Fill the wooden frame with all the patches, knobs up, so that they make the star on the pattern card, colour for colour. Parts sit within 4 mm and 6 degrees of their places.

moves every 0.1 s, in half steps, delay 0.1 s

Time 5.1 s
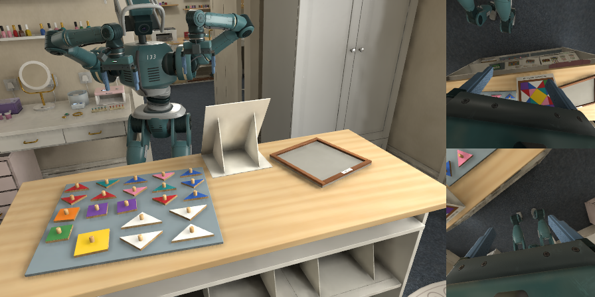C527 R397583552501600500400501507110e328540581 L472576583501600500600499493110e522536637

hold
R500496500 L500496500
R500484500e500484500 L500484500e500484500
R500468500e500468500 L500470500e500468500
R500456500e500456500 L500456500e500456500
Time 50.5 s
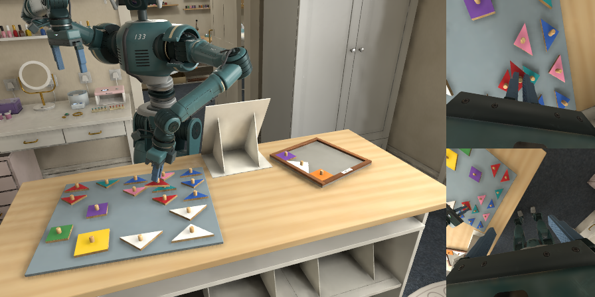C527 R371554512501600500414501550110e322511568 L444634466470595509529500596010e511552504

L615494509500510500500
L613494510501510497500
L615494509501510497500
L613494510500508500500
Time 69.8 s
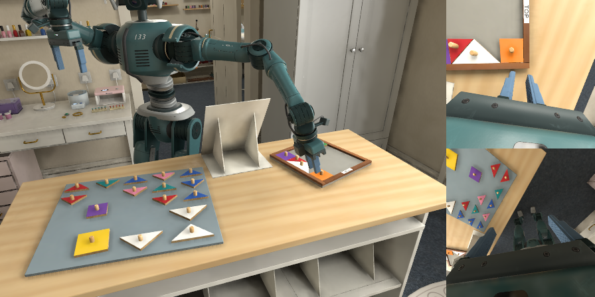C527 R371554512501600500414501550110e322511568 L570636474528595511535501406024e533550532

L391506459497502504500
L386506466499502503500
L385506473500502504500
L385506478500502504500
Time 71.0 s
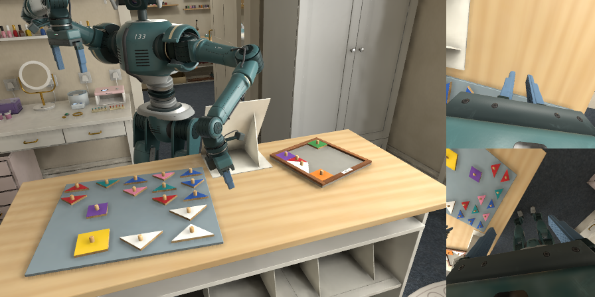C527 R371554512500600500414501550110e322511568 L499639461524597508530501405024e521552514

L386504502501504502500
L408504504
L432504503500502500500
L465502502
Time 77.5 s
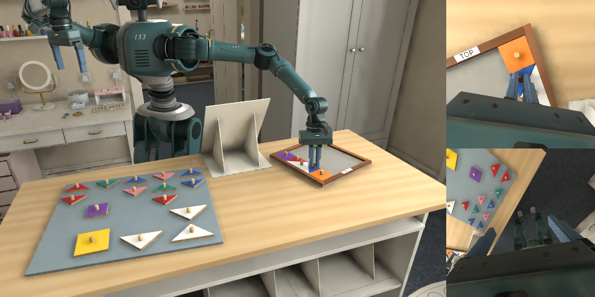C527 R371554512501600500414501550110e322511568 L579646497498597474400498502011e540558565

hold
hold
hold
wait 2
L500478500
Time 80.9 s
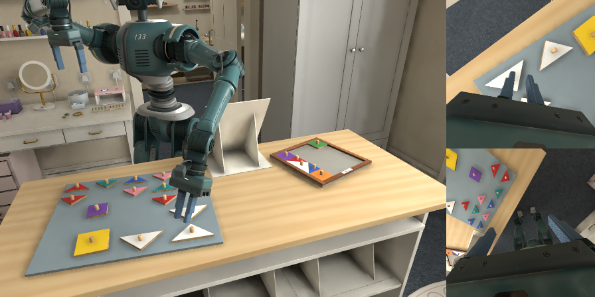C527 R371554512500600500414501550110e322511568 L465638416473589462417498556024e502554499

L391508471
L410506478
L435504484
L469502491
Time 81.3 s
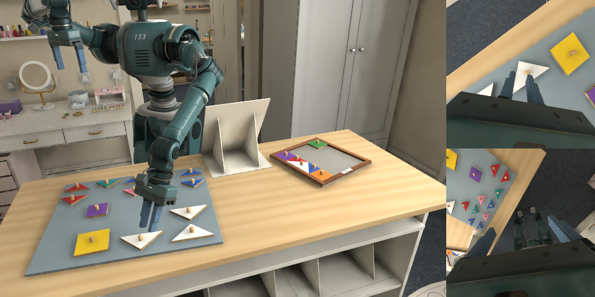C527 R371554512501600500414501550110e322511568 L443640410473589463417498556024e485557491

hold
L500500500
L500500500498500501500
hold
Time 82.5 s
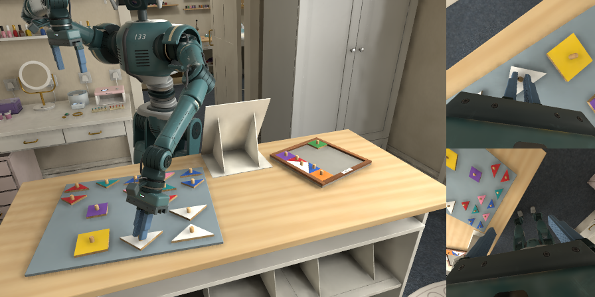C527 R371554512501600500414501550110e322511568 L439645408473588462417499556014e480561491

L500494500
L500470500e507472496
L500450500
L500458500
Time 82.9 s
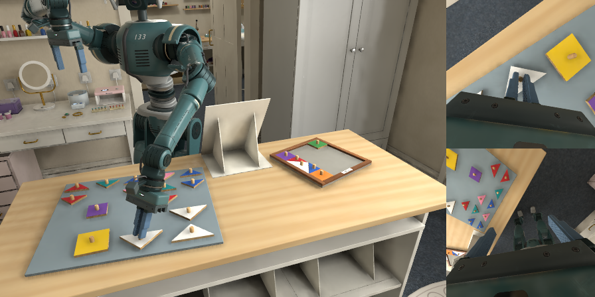C527 R371554512501600500414501550110e322511568 L439643409473588461417499556010e481559491

L500484500501500502500
L500500500
hold
L505500502
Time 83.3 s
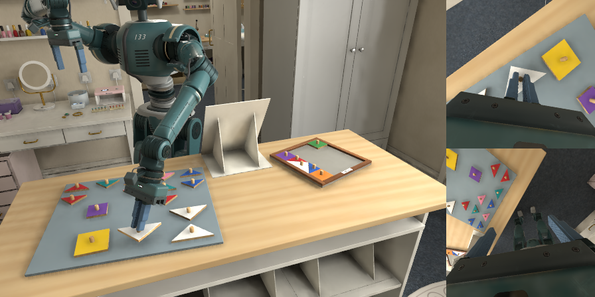C527 R371554512501600500414501550110e322511568 L439638409473588462417499556010e482555491

L530498502500502500500
L561496505500506500500
L590496510500508500500
L607494517500510500500
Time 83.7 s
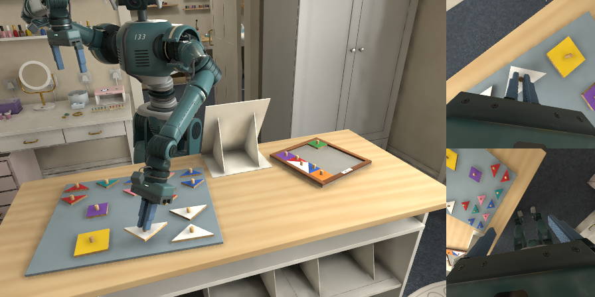C527 R371554512501600500414501550110e322511568 L445637409472588462418499557010e487555492

L614494521500510500500
L613494523500508500500
L612494526502508499500
L611494529502508499500
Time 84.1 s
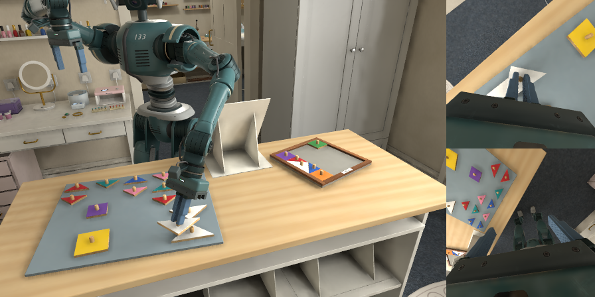C527 R371554512501600500414501550110e322511568 L468636413469588464422499562010e502556499

L613494532500508500500
L611496538500508500500
L610494540500506500500
L608494544500504500500
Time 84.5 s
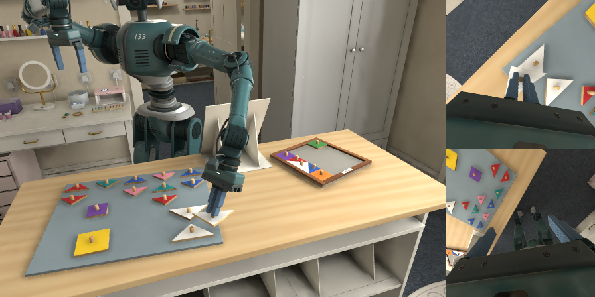C527 R371554512501600500414501550110e322511568 L491635420467588466426499567010e514555507

L608496548502504499500
L605496552502504499500
L602496555500504500500
L598496560
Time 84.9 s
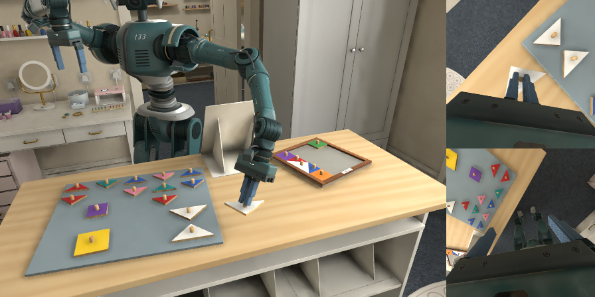C527 R371554512501600500414501550110e322511568 L513634430466588467428499569010e522554515

L597496567
L592496570
L587496574502498499500
L585498578
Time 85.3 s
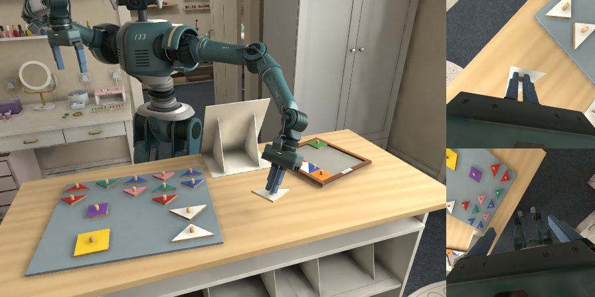C527 R371554512501600500414501550110e322511568 L534633443465588466429499570010e529551524

Re500500500 L579498585502496499500e526486552
L575500590500494500500
L568500593501492502500
L563502598501490502500
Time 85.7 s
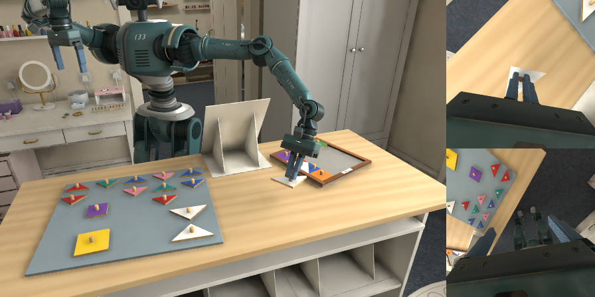C527 R371554512501600500414501550110e322511568 L550633460467588465427499568010e534547535

L554502601500486500500
L547504606500484500500
L543504611502482499500
L536506610500480500500
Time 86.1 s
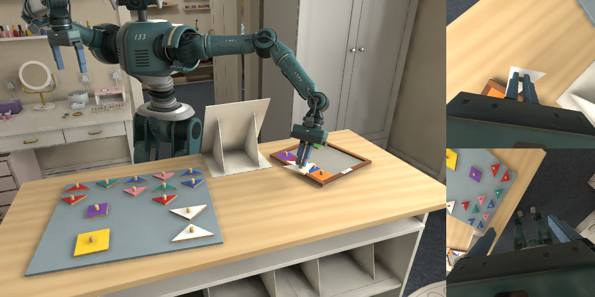C527 R371554512501600500414501550110e322511568 L561633478469588463421499562010e539543549

L532506612500476500500
L529506613501474502500
L527508614501474502500
L523508612500474500500
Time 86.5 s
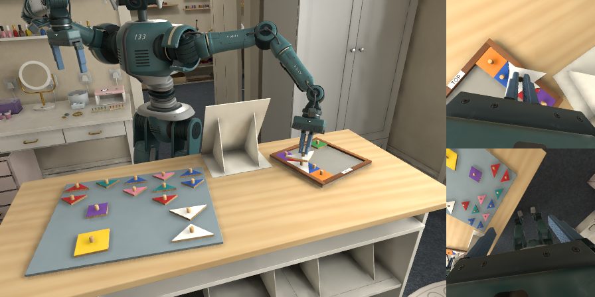C527 R371554512501600500414501550110e322511568 L569635504476588458411498546010e540538567

L521508611500474500500
L520508609500474500500
L518506592500478500500
L514504567500482500500
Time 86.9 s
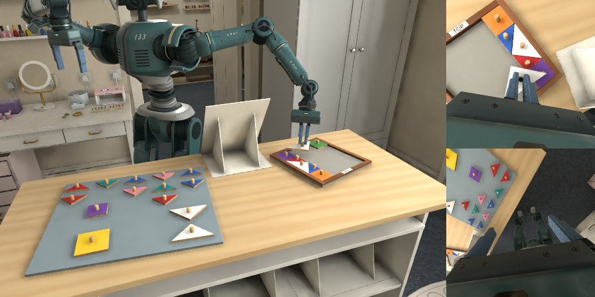C527 R371554512501600500414501550110e322511568 L574637527485587454404498529010e537536583

L507504535
L501502511
hold
hold
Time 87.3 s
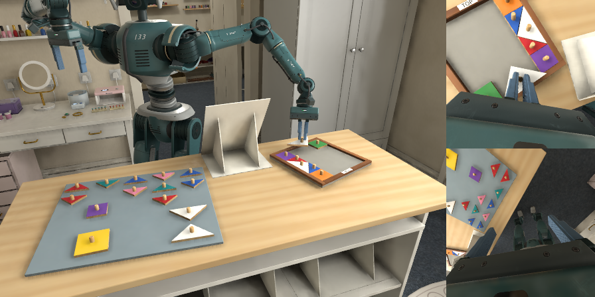C527 R371554512501600500414501550110e322511568 L575638536488587453402498521010e536536589

L502520499
L503538501
L500538500
L500524500
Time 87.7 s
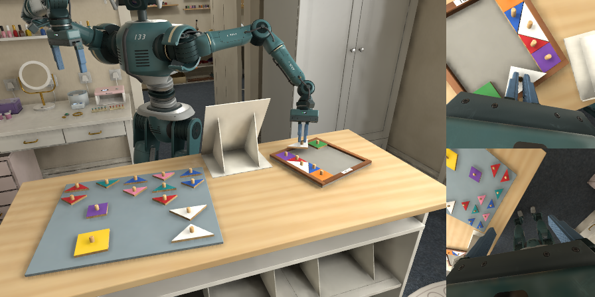C527 R371554512501600500414501550110e322511568 L575641536488587453402498521010e536540589

L499514503
L498508505
L499506503
L498504501500500500513
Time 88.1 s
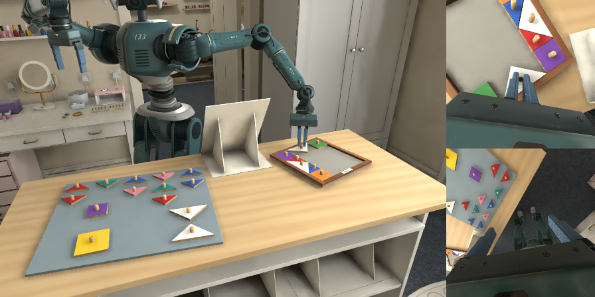C527 R371554512501600500414501550110e322511568 L575645537488587453402498521010e537543589

hold
L500500500
hold
hold
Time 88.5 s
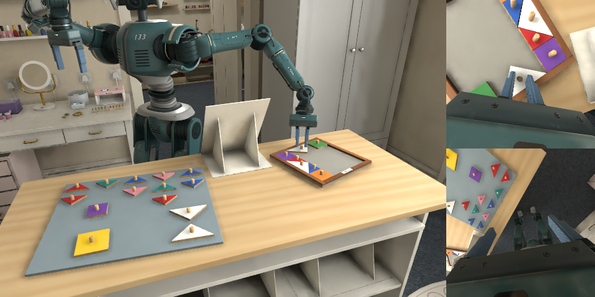C527 R371554512501600500414501550110e322511568 L575646537488587453402498521023e537543589

hold
L500478500
L498460496500502500500
L494464480500510500500
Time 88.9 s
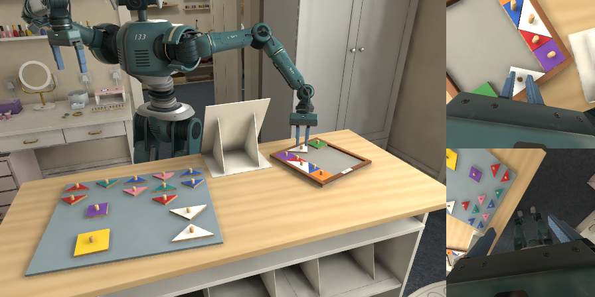C527 R371554512501600500414501550110e322511568 L575643536488587453402498521023e537542589

L490484458498522501500
L485494440498532501500
L480494430498536501500
L474494428496538502500
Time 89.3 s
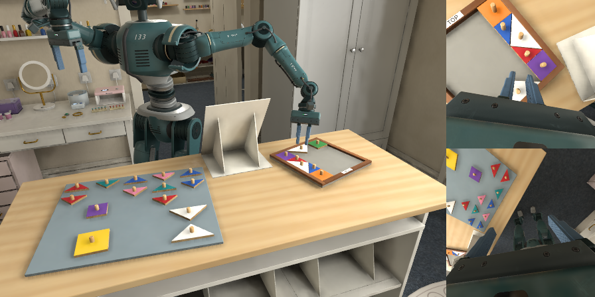C527 R371554512501600500414501550110e322511568 L573639529482587454406498535023e538540585

L472492427496540502500
L469492430497540504500
L465492432497540504500
L462494434497540504500
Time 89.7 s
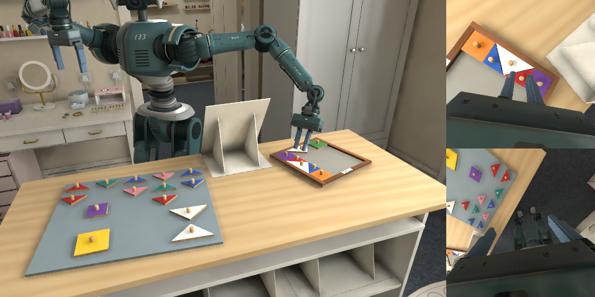C527 R371554512501600500414501550110e322511568 L567637513466585460422498562023e540543574

L461494437497540504500
L458494440496540505500
L455494442496540505500
L452494446497538504500
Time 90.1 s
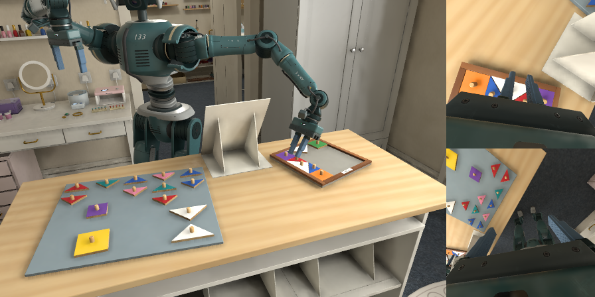C527 R371554512501600500414501550110e322511568 L558636500454583470443499582023e540546562

L451494449498538505500
L450494454498540505500
L449494457498540505500
L446494460498540505500
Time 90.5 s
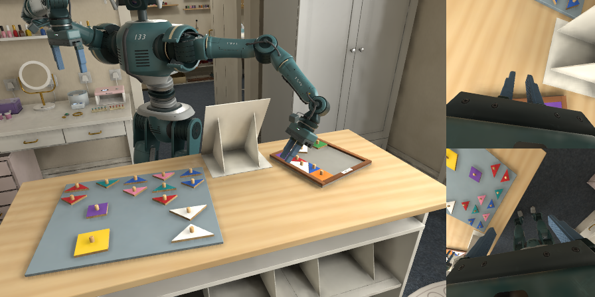C527 R371554512501600500414501550110e322511568 L548634490444581483469499595023e539549550

L448496464498540505500
L445496467500540504500
L444496470500540504500
L443498473500538504500
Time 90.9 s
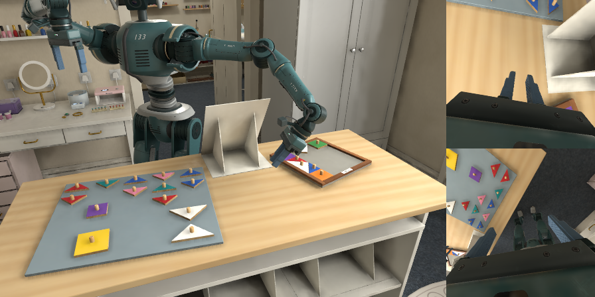C527 R371554512501600500414501550110e322511568 L537633482439579499497499600023e536551538

L445498476500538504500
L444498479502540504500
L444498483502540504500
L441500485502540504500
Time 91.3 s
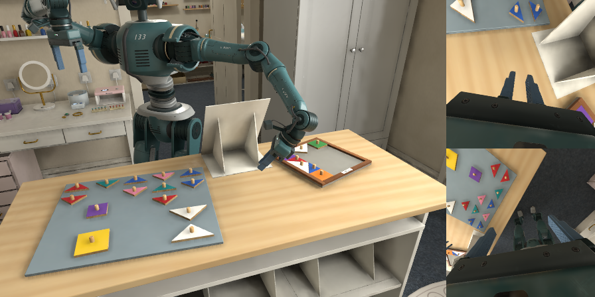C527 R371554512501600500414501550110e322511568 L527633478439578514522499598023e531552528

L443500489502540504500
L444500491501540502500
L444500492501540502500e477510472
L446502496501540502500
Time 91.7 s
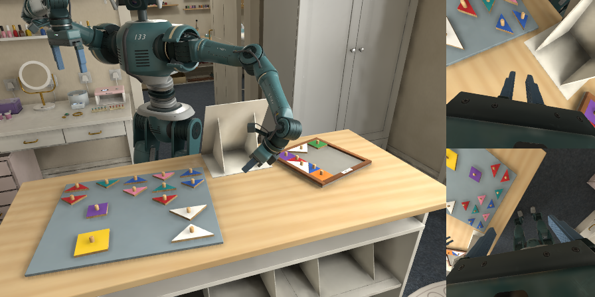C527 R371554512501600500414501550110e322511568 L514633476445576534552499585023e525552519

L445502499501540502500
L446500500501540502500
L445502503501540502500
L447504507500540500500
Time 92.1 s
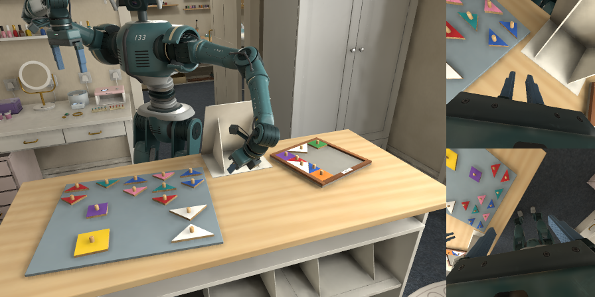C527 R371554512501600500414501550110e323512568 L502633475457576549575500566023e521554514

L448504508500540500500
L449502510500538500500
L450502512500538500500
L452504516498540501500
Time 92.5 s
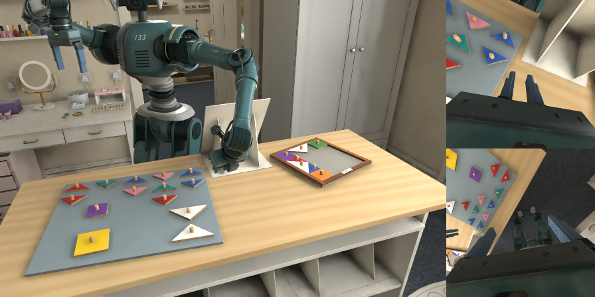C527 R371554512501600500414501550110e323512568 L492634477473576559590500543023e516554509

L453506517498540501500
L452506520497540499500
L453506522497540499500
L455508525498540501500
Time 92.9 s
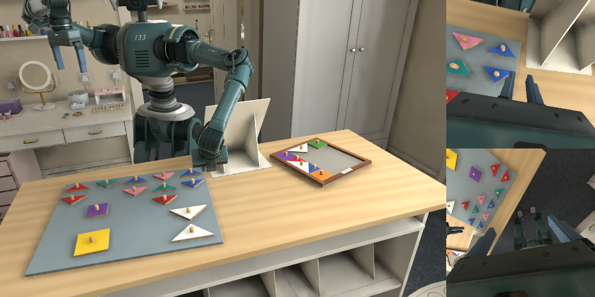C527 R371554512501600500414501550110e322512568 L482635481491577563599500515023e513553506

L456508529498538501500
L459508534496538502500
L459508539496540502500
L462510544496540502500
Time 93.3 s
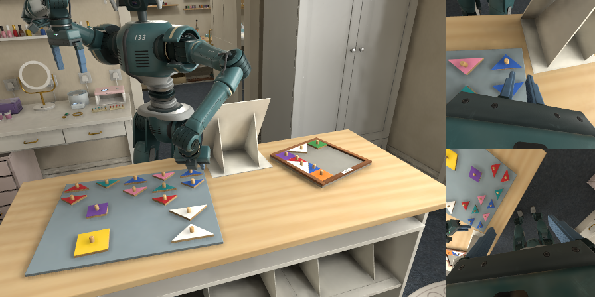C527 R371554512501600500414501550110e322512568 L473636488508579561599500486023e509553503

L466512547495538503500
L473512543495530503500
L482510536496522502500
L490504521498512501500
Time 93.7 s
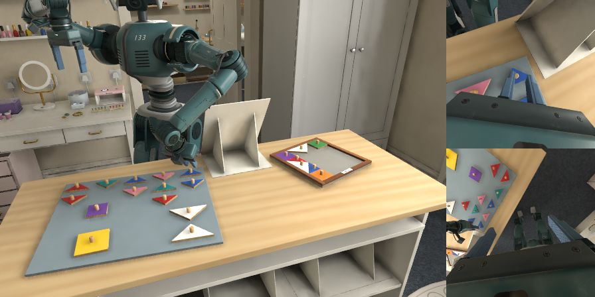C527 R371554512501600500414501550110e322512568 L466639497522581554593500462023e507554502

L497502508
hold
hold
hold
L500512500
